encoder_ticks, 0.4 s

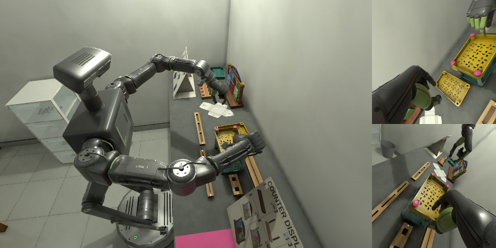R joints 90 20 -92 47 125 -72 -69, 604 -88 197, 0 0 -100, 0 100 0, 14, tips 15 26 125, 15 67 126, 6 44 74, -10 40 66, -21 39 59. L joints 96 51 -90 91 81 -60 22, 585 225 261, 0 0 -100, -93 38 0, 14, tips 15 -26 124, 16 -67 125, 6 -43 74, -10 -40 66, -22 -39 60. Torso joints 449. Base. Camera 379 -614 925, 0 72 -69, 99 -8 -8
3067,2277,997,2586,3476,1229,1262,14,15,26,125,15,67,126,6,44,74,-10,40,66,-21,39,59,3143,2624,1028,3086,2969,1365,2294,14,15,-26,124,16,-67,125,6,-43,74,-10,-40,66,-22,-39,60,449,0,0,2048

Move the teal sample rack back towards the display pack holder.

3067,2278,997,2587,3475,1229,1263,14,15,26,125,15,67,126,6,44,74,-10,41,66,-21,39,59,3107,2578,1070,3009,3098,1372,2030,14,15,-26,124,15,-67,125,6,-44,74,-10,-40,66,-21,-39,60,449,0,0,2048
